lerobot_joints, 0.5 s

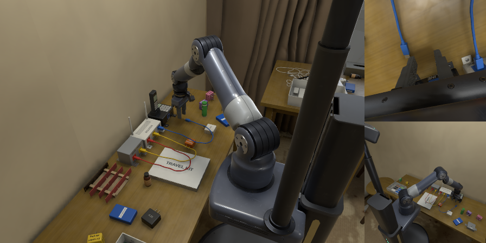R joints 40 65 61 0 54 -32, 502 -365 76, 0 0 -100, 13 99 0, 34. Torso joints 565. Base. Camera -10 667 894, 35 -72 -60, -91 -41 -4
{"j1.pos": 39.6, "j2.pos": 64.9, "j3.pos": 61.0, "j4.pos": 0.2, "j5.pos": 54.1, "j6.pos": -32.2, "grip.pos": 31, "t1.pos": 564.6, "forward.pos": 0.0, "left.pos": 0.0, "turn_left.pos": 0.0}

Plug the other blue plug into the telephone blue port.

{"j1.pos": 43.4, "j2.pos": 65.9, "j3.pos": 59.0, "j4.pos": -0.4, "j5.pos": 55.3, "j6.pos": -32.7, "grip.pos": 31, "t1.pos": 564.6, "forward.pos": 0.2, "left.pos": 0.0, "turn_left.pos": 0.0}
